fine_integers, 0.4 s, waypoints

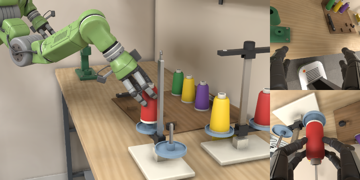R 375 -599 181, 53 -28 -80, 48 88 1, 33, tips 18 -24 146, 18 25 146, -18 25 146, -18 -24 146. L 332 187 211, 45 -47 -76, -32 -88 35, 126, tips 18 74 147, 18 -74 147, -18 -74 147, -18 74 147. Base. Camera -117 -1440 516, 45 84 -31, 88 -47 -1
37493,-59881,18150,6307,24265,-1957,3322,1838,-2445,14617,1842,2477,14637,-1842,2462,14618,-1842,-2376,14580,33221,18675,21124,25702,-3036,7452,12610,1842,7402,14657,1842,-7408,14653,-1842,-7408,14653,-1842,7410,14653,0,0,0

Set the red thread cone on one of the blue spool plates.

37399,-60058,17750,6299,24235,-1984,1938,1797,-1352,14250,1842,851,14139,-1842,989,14199,-1842,-962,14165,33217,18669,21133,25692,-3032,7459,12610,1842,7402,14656,1842,-7410,14652,-1842,-7410,14652,-1842,7410,14652,11,33,2
